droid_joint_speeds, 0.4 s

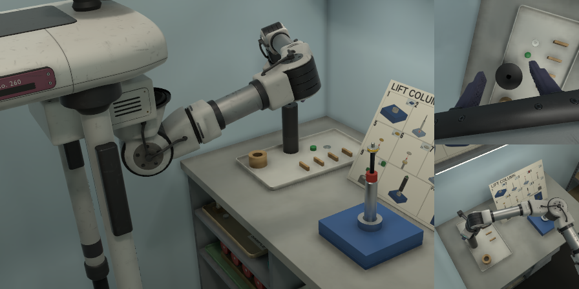R joints 16 104 -93 86 -91 72 45, 819 303 188, 34 18 -92, 46 -89 0, 73. Torso joints 613. Base. Camera -106 -1036 819, 40 81 -43, 87 -48 -8

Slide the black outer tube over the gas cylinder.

[0.01, -0.10, -0.10, 0.06, -0.12, -0.11, 0.07, 0.34, 0.000, 0.000, 0.000, 0.000]
